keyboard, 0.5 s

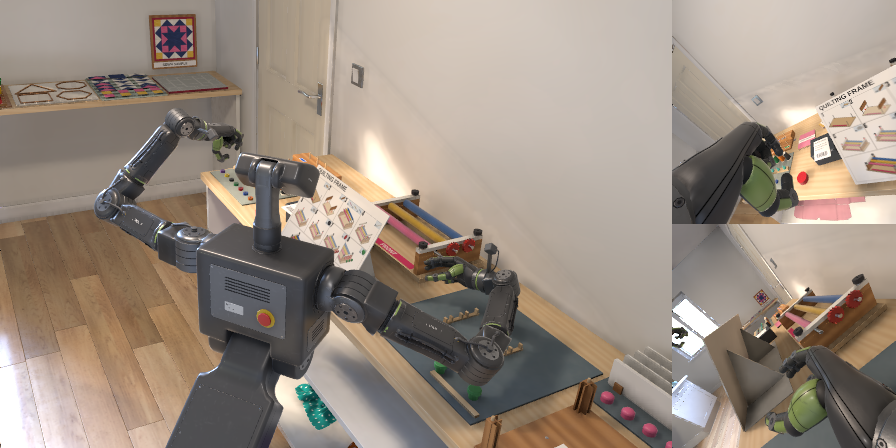R 314 928 1623, -96 26 9, 11 4 99, 59, tips 15 10 125, 24 84 126, 6 84 125, -10 40 66, -21 39 60. L -271 721 1904, 27 91 32, -58 42 -70, 16, tips 17 -26 107, 17 -69 108, 6 -44 74, -10 -40 66, -22 -39 60. Base. Camera 1857, 3 44 90, 100 -6 0

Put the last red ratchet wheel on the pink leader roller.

R> a37 f19 s40 i19 q27 l20
